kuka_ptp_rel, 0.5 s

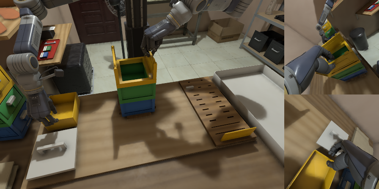R joints 66 77 -106 61 87 -50 -4, 512 -463 110, -29 0 -96, 96 1 -29, 22, tips 15 29 125, 24 65 125, 6 66 126, -10 41 66, -22 39 60. L joints 34 74 -81 98 97 -59 -31, 421 -29 298, 1 -17 -99, -3 99 -17, 1, tips 14 -39 123, 24 -55 125, 6 -56 125, -10 -43 56, -22 -42 51. Torso joints 704. Base. Camera 980 -164 627, -70 12 -70, 19 98 -2

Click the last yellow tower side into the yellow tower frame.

R: PTP_REL {A1 0.69, A2 0.21, A3 -0.19, A4 1.09, A5 -0.32, A6 0.17, A7 0.51}
R: GRIP(22.2)
L: PTP_REL {A1 -0.15, A2 2.28, A3 2.64, A4 1.34, A5 1.25, A6 -1.93, A7 2.36}
L: GRIP(0.0)
